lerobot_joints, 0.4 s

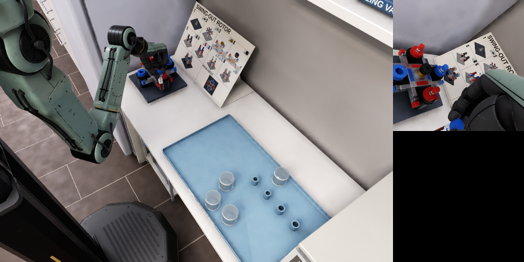R joints -36 3 126 -13 -91 -3, 485 244 200, 12 -18 -98, 86 51 2, 10, tips 20 42 148, 31 72 150, 8 70 149, -13 51 67. Torso joints 684. Base. Camera 91 -565 949, 36 51 -79, 81 -59 -2
{"j1.pos": -36.2, "j2.pos": 2.7, "j3.pos": 125.9, "j4.pos": -13.3, "j5.pos": -90.9, "j6.pos": -3.4, "grip.pos": 9, "thumb_x.pos": 19.6, "thumb_y.pos": 41.7, "thumb_z.pos": 148.4, "index_x.pos": 30.7, "index_y.pos": 71.7, "index_z.pos": 150.1, "middle_x.pos": 8.2, "middle_y.pos": 70.4, "middle_z.pos": 149.5, "ring_x.pos": -13.5, "ring_y.pos": 51.3, "ring_z.pos": 67.4, "t1.pos": 683.6, "forward.pos": 0.0, "left.pos": 0.0, "turn_left.pos": 0.0}

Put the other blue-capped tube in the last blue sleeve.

{"j1.pos": -46.0, "j2.pos": 11.1, "j3.pos": 116.3, "j4.pos": -12.1, "j5.pos": -89.5, "j6.pos": -4.5, "grip.pos": 0, "thumb_x.pos": 20.5, "thumb_y.pos": 51.2, "thumb_z.pos": 145.5, "index_x.pos": 29.6, "index_y.pos": 65.6, "index_z.pos": 148.3, "middle_x.pos": 8.0, "middle_y.pos": 66.5, "middle_z.pos": 147.8, "ring_x.pos": -13.5, "ring_y.pos": 51.4, "ring_z.pos": 67.3, "t1.pos": 683.7, "forward.pos": -0.1, "left.pos": 0.0, "turn_left.pos": 0.0}
